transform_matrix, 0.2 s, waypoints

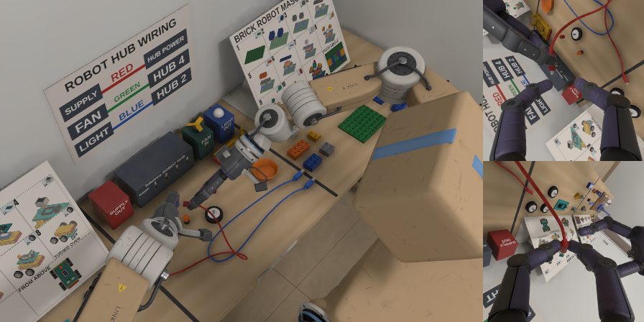R 433 173 252, 7 85 -52, -57 46 68, 6, tips 0 -10 145, 0 12 146. L 423 227 266, 53 -45 -72, -52 50 -69, 30, tips 0 23 146, 0 -23 146. Base. Camera -103 461 1152, 49 -38 -78, -62 -79 -1
right matrix: -0.816 -0.574 0.066 0.433 -0.255 0.460 0.850 0.173 -0.519 0.677 -0.522 0.252; gripper: 0.006; thumb: 0.000 -0.010 0.145; index: 0.000 0.012 0.146
left matrix: -0.672 -0.517 0.530 0.423 -0.740 0.505 -0.446 0.227 -0.037 -0.692 -0.721 0.266; gripper: 0.030; thumb: 0.000 0.023 0.146; index: 0.000 -0.023 0.146
base: 0.000 0.000 0.000

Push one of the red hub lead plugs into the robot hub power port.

right matrix: -0.759 -0.628 0.172 0.429 -0.270 0.544 0.794 0.129 -0.593 0.556 -0.583 0.280; gripper: 0.000; thumb: 0.000 0.012 0.132; index: 0.000 -0.023 0.124
left matrix: -0.591 -0.675 0.442 0.421 -0.805 0.460 -0.374 0.225 0.049 -0.577 -0.815 0.264
